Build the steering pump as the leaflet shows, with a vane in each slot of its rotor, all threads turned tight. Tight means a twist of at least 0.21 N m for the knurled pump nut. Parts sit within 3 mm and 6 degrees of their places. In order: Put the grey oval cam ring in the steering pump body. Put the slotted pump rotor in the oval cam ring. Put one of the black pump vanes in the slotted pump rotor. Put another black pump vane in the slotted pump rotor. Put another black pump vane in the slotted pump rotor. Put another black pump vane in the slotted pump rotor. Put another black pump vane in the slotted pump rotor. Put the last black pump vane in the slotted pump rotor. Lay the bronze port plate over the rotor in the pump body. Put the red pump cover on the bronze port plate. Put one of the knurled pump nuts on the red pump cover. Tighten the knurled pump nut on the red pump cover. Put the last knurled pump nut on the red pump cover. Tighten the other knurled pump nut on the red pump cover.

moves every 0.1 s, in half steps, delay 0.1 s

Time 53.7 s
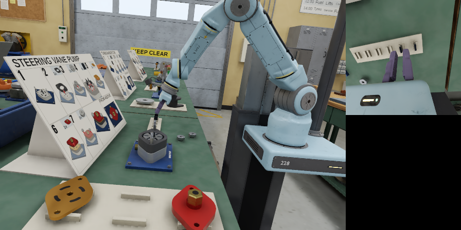C516 R490564483460592499498500600013e551459444

R492522492
R495516496
R496508498
hold
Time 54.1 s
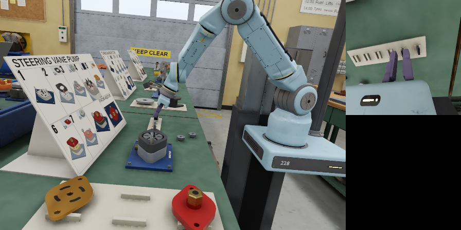C516 R489568482460592499498500600013e548462444

hold
R500500500500500500487
hold
hold
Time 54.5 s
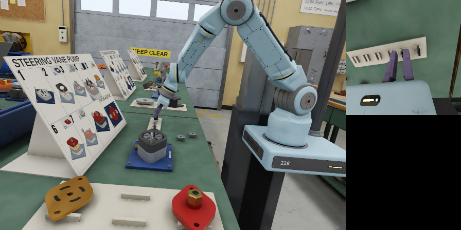C516 R489568482460592499498500600011e548462444

hold
hold
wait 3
R500480496
R499462487500496500500
